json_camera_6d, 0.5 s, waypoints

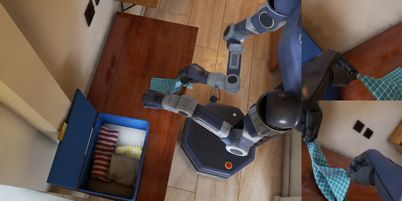R 143 -101 1249, -59 14 79, -67 -62 -40, 0, tips 17 48 124, 22 59 125, 4 50 127, -13 47 122, -28 49 109. L -3 -14 1197, -19 9 98, 93 33 15, 0, tips 13 -42 125, 21 -50 126, 4 -49 126, -12 -47 122, -28 -49 109. Base. Camera 1233, 2 -37 -93
{"right": {"position": [0.143, -0.101, 1.249], "rotation": [-0.439, 0.770, -0.462, -0.674, -0.623, -0.398], "gripper": 0.000, "thumb": [0.017, 0.048, 0.124], "index": [0.022, 0.059, 0.125], "middle": [0.004, 0.050, 0.127], "ring": [-0.013, 0.047, 0.122], "little": [-0.028, 0.049, 0.109]}, "left": {"position": [-0.003, -0.014, 1.197], "rotation": [0.310, -0.940, 0.142, 0.932, 0.330, 0.150], "gripper": 0.000, "thumb": [0.013, -0.042, 0.125], "index": [0.021, -0.050, 0.126], "middle": [0.004, -0.049, 0.126], "ring": [-0.012, -0.047, 0.122], "little": [-0.028, -0.049, 0.109]}, "base": [0.000, 0.000, 0.000]}

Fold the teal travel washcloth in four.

{"right": {"position": [0.128, -0.135, 1.224], "rotation": [-0.356, 0.731, -0.582, -0.693, -0.624, -0.361], "gripper": 0.000, "thumb": [0.018, 0.076, 0.109], "index": [0.020, 0.043, 0.119], "middle": [0.005, 0.038, 0.120], "ring": [-0.012, 0.048, 0.122], "little": [-0.028, 0.050, 0.109]}, "left": {"position": [0.003, -0.022, 1.165], "rotation": [0.292, -0.944, 0.153, 0.929, 0.318, 0.191], "gripper": 0.000, "thumb": [0.019, -0.075, 0.108], "index": [0.019, -0.032, 0.117], "middle": [0.005, -0.038, 0.121], "ring": [-0.012, -0.048, 0.122], "little": [-0.028, -0.050, 0.109]}, "base": [0.000, 0.000, 0.000]}
